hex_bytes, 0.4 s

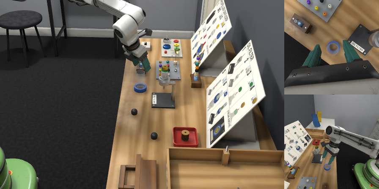R 7 727 1319, 31 91 29, 69 0 -72, 62. Base. Camera 1652, 1 56 83, 100 -1 0

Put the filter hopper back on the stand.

7D680684F800800800562800800800
